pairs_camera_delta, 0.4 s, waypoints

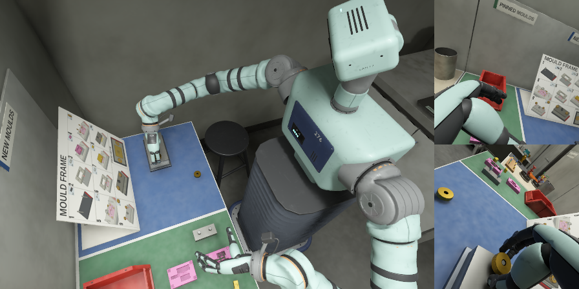R -239 47 963, -5 58 81, 6 81 -58, 34, tips 13 16 104, 20 62 105, 5 63 105. L -8 256 622, -51 -36 78, 79 -55 26, 81, tips 13 10 103, 18 -89 104, 3 -89 105. Base. Camera 1682, 4 -59 -81

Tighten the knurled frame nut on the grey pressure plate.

R: position x=+0 y=+1 z=-1 rotation rx=+2.3 ry=-29.6 rz=-41.6 grip=-10 thumb thumb_x=+0 thumb_y=+5 thumb_z=+0 index index_x=+0 index_y=-5 index_z=+0 middle middle_x=+0 middle_y=-5 middle_z=+0 | L: position x=+0 y=+0 z=+0 rotation rx=+0.1 ry=+0.0 rz=+0.0 | base forward=+0 left=+0 turn_left=+0.0
